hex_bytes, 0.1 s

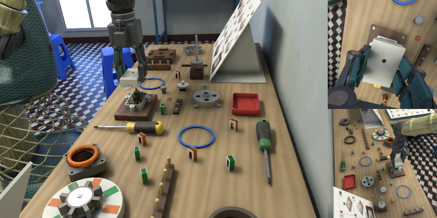R -118 303 735, 0 100 0, 98 0 -19, 51. Camera 423, -4 51 86, 100 8 0

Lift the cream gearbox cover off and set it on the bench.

8A178E7DD80080080097F
